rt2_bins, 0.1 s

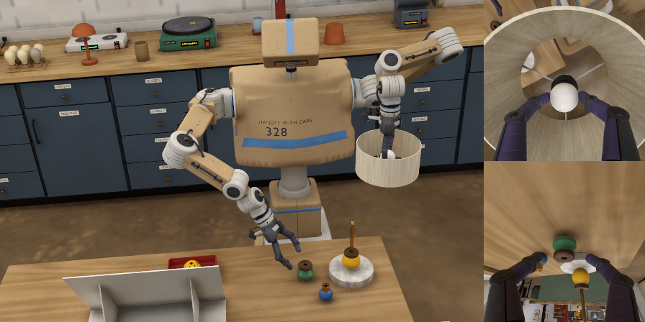R 425 -50 77, 23 52 -83, -91 40 0, 69, tips 0 -43 146, 0 43 146. L 265 275 332, 0 -1 -100, -91 42 0, 40, tips 0 29 146, 0 -28 147. Base. Camera 1934 -184 1328, -86 0 -51, 4 100 -7

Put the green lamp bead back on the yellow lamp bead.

0 129 131 123 128 128 128 116 128 128 128 128 128 128 128 128 128 128 128 128 204 128 128 128 128 128 128 128 128 128
